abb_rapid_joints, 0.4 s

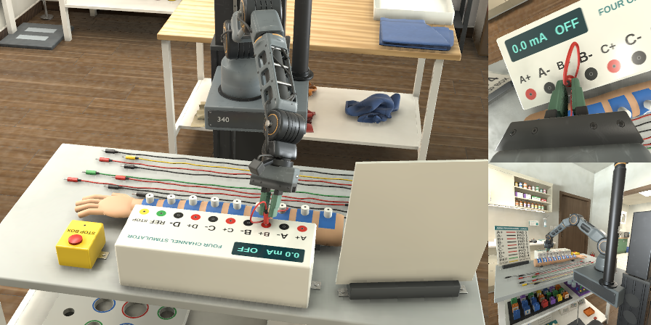R joints -15 50 73 -29 32 50, 702 121 148, 52 -13 -85, -24 -97 0, 11. Torso joints 519. Base. Camera 1871 184 1035, -83 -8 -54, -10 99 0
MoveAbsJ [-14.8,49.7,73.0,-29.1,31.7,50.4], vmax, fine, tool0;
g_MoveTo 10.6;
Set_torso [518.6];
Set_base [0.0,0.0,0.0];

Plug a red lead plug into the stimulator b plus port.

MoveAbsJ [-14.8,51.4,72.5,-29.3,31.0,50.8], vmax, fine, tool0;
g_MoveTo 0.0;
Set_base [0.1,0.0,0.0];
